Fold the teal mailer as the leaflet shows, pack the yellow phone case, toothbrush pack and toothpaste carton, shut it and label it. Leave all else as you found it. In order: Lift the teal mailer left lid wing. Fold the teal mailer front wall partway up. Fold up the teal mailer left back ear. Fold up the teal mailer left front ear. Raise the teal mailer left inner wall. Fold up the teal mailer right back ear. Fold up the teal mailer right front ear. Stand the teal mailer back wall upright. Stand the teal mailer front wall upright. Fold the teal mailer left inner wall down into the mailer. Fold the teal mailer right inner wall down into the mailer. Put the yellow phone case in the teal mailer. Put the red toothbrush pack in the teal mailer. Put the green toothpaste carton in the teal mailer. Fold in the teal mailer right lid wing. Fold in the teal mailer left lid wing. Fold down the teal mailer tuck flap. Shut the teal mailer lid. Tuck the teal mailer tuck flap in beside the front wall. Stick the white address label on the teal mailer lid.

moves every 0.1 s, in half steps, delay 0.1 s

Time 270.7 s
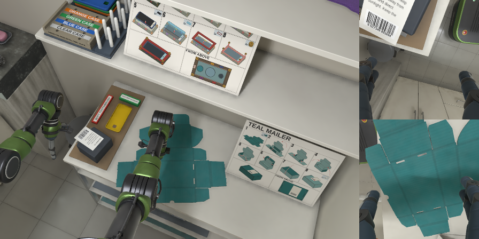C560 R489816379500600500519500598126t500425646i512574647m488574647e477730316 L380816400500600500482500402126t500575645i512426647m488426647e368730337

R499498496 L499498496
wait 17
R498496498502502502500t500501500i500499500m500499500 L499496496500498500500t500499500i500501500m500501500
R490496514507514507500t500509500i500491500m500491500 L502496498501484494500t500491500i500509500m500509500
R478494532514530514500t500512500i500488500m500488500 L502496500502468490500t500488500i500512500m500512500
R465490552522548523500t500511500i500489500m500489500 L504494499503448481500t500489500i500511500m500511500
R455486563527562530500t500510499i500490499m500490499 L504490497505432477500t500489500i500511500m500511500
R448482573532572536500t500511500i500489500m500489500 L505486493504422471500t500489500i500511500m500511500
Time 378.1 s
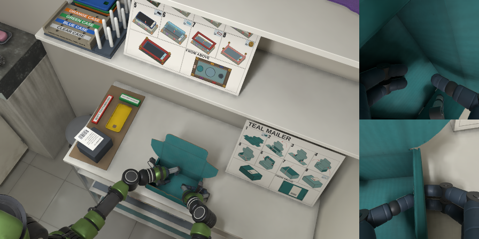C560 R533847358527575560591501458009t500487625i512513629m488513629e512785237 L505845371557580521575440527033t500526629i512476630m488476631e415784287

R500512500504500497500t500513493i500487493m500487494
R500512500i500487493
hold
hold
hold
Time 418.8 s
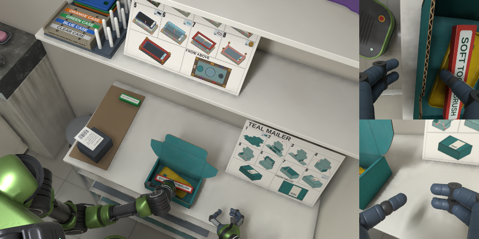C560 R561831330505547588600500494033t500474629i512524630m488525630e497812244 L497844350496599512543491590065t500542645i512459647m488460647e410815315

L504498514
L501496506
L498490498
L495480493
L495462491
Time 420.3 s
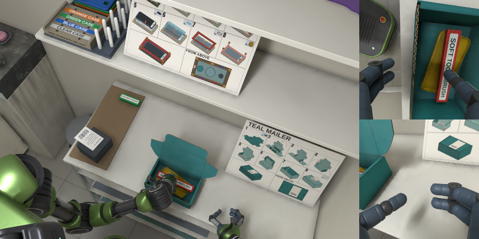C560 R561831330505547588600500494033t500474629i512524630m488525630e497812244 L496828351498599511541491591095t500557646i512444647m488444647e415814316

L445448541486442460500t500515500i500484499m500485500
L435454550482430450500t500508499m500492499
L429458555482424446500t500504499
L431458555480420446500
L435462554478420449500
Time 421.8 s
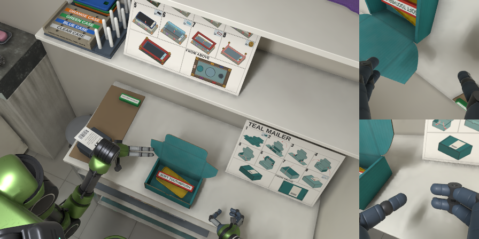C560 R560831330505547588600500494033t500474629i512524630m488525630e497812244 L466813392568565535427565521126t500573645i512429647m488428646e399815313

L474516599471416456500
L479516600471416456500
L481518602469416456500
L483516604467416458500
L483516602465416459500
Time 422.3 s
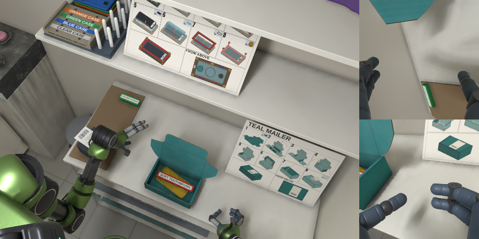C560 R560831330505547588600500494033t500474629i512524630m488525630e497812244 L462816415557555561457583465126t500573645i512429647m488428646e404815321

L485514601462416461500
L485512599458418464500
L485510599454418466500
L484510597453420469500
L482508598449420471500
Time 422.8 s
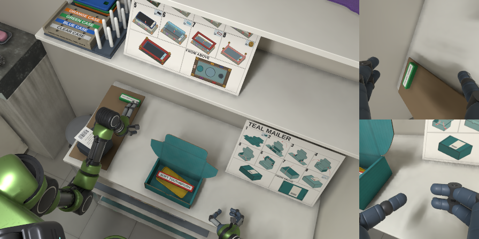C560 R560831330505547588600500494033t500474629i512524630m488525630e497812244 L458819437532564570512570430126t500573645i512429647m488428646e410811339

L480508598447422474500
L479504600444422476500
L477502603442424476500
L475498603440426479500
L471496601438426479500
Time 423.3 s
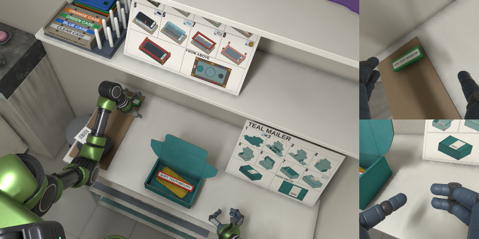C560 R560831330505547588600500494033t500474629i512524630m488525630e497812244 L453822459510586549563533430126t500573645i512429647m488428646e415798365

L469492592441432483500
L469488577447438484500
L474488556458450488500
L479488537470462490500
L489492518483478494500
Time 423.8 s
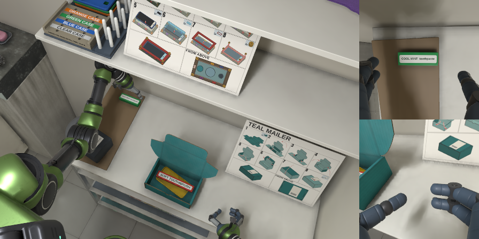C560 R560831330505547588600500494033t500474629i512524630m488525630e497812244 L448820474506598517590502457126t500573645i512429647m488428646e413778387

L493494507
hold
hold
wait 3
L501498496
L503498493
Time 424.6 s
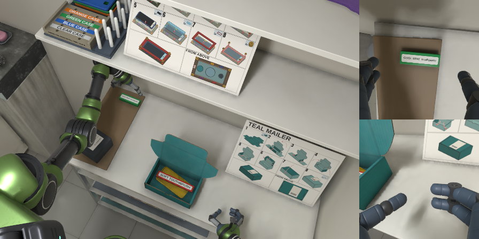C560 R560831330505547588600500494033t500474629i512524630m488525630e497812244 L447820475506599515592500461126t500573645i512428647m488428646e413776389

hold
hold
L500496498
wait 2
L499530496
L499564496
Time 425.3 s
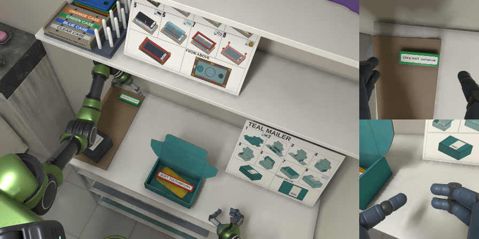C560 R560831330505547588600500494033t500474629i512524630m488525630e497812244 L447820475506599515592500461126t500573645i512428647m488428646e413777389

L499588496
L500588498500502500500
L500580498
L499570496
L499556496
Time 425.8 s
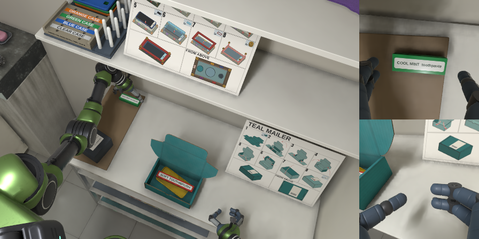C560 R560831330505547588600500494033t500474629i512524630m488525630e497812244 L447838475506599514592500461126t500573645i512428647m488428646e413777389

L499542496
L499524496
hold
hold
hold
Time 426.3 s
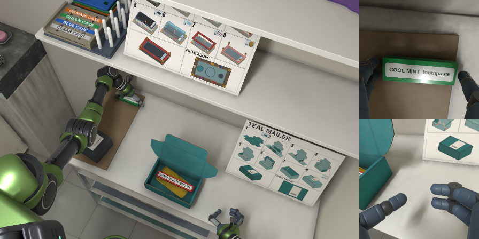C560 R560831330505547588600500494033t500474629i512524630m488525630e497812244 L447845475506599514592500460126t500573645i512428647m488428646e413776389

hold
Lt500494500i500505500m500506500
hold
Lt500495500i500505500m500506500
Lt500495500i500505500m500506500
Lt500494500i500505500m500507501
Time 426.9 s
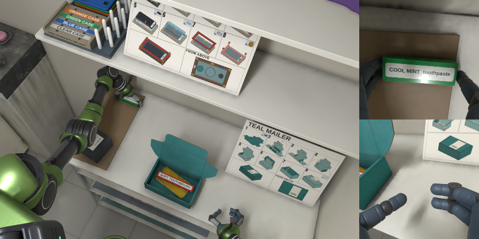C560 R560831330505547588600500494033t500474629i512524630m488525630e497812244 L447845475506599514592500460114t500566645i512435647m488434646e413776389

Lt500495500i500505500m500507501
Lt500495500i500504500m500507501
Lt500501500i500499500
Lt500501500m500507500
Lt500496501i500503501m500503501
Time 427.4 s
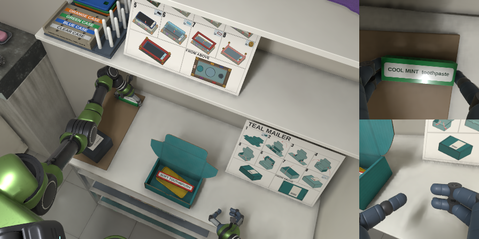C560 R560831330505547588600500494033t500474629i512524630m488525630e497812244 L447845475506599514592500460109t500563645i512437646m488438646e413776389

Lt500490501i500507501m500505501
Lt500486502i500510501m500508502
L500488498m500510502
L499470496t500488501i500510501m500511502
L504450485498500498500
L510436462492500499500
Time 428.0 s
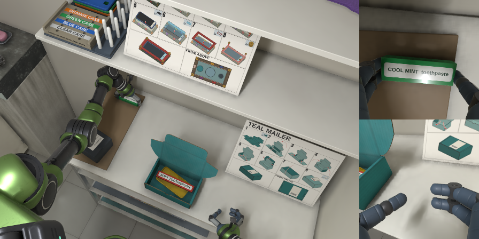C560 R560831330505547588600500494033t500474629i512524630m488525630e497812244 L447843475506599514592500460104t500560645i512438646m488438646e413777388

L520426432488498498500
L526418403486498498500
L527414383488498498500
L527414371491496495500
L528418364497496490500
